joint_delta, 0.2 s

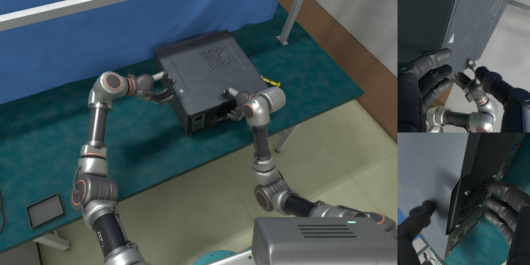R joints 33 -8 -7 109 8 -104 167, 666 -168 895, 57 28 -77, -68 -35 -64, 67, tips 0 -48 144, 23 37 147, 0 37 147, -23 37 147. L joints 66 19 -44 49 -77 73 -52, 741 56 979, 15 -86 -49, 34 -42 84, 30, tips 0 25 145, 23 -23 147, 0 -23 147, -23 -23 147. Torso joints 612. Base. Camera 103 187 1786, 46 -19 -87, -30 -95 5

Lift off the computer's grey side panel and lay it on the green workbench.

R490500498494496499499490t500512501i500500500m500500500r500500500 L503496500489501502495501t500500500i500500500m500500500r500500500 T499 B500500500
